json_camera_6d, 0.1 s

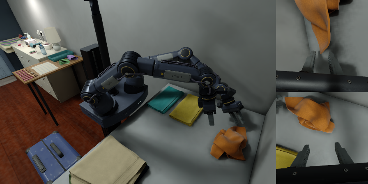R 347 122 708, 33 81 47, -31 57 -76, 60. L 607 179 890, 42 90 -11, -29 25 92, 30. Base. Camera 1600, -8 -81 -58
{"right": {"position": [0.347, 0.122, 0.708], "rotation": [0.889, -0.106, -0.445, -0.312, 0.571, -0.759], "gripper": 0.060}, "left": {"position": [0.607, 0.179, 0.890], "rotation": [-0.862, 0.353, -0.365, -0.288, 0.251, 0.924], "gripper": 0.030}, "base": [0.000, 0.000, 0.000]}

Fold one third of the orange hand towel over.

{"right": {"position": [0.347, 0.122, 0.707], "rotation": [0.889, -0.106, -0.445, -0.312, 0.571, -0.759], "gripper": 0.060}, "left": {"position": [0.612, 0.190, 0.894], "rotation": [-0.903, 0.303, -0.305, -0.246, 0.218, 0.944], "gripper": 0.030}, "base": [0.000, 0.000, 0.000]}
